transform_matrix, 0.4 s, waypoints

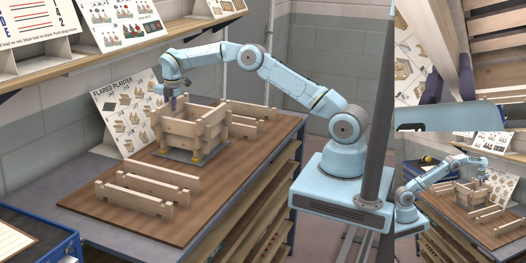R 746 24 177, 0 0 -100, -100 0 0, 22. Base. Camera -176 1486 795, 45 -81 -39, -88 -48 0
matrix: 0.001 -1.000 -0.001 0.746 -1.000 -0.001 0.001 0.024 -0.001 0.001 -1.000 0.177; gripper: 0.022
base: 0.000 0.000 0.000

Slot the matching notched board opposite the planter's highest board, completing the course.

matrix: 0.000 -1.000 -0.001 0.744 -1.000 0.000 0.002 0.024 -0.002 0.001 -1.000 0.183; gripper: 0.027
